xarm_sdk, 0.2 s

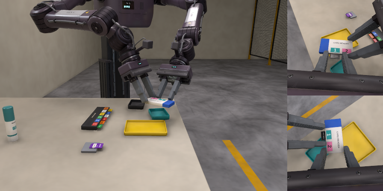R 605 -229 85, 45 22 -87, 43 -90 0, 41. L 631 -179 85, 34 -69 -64, -90 -43 -1, 32. Camera 1196 -629 294, -81 52 -28, 54 84 0
right.set_servo_cartesian([604.9, -228.7, 84.7, -179.8, -29.9, 25.2])
right.set_gripper_position(317)
left.set_servo_cartesian([630.8, -179.2, 84.7, -179.1, -49.9, -65.0])
left.set_gripper_position(245)

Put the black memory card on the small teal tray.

right.set_servo_cartesian([604.8, -228.7, 84.8, -179.8, -29.9, 25.2])
right.set_gripper_position(240)
left.set_servo_cartesian([630.8, -179.1, 84.8, -179.0, -50.0, -65.0])
left.set_gripper_position(98)
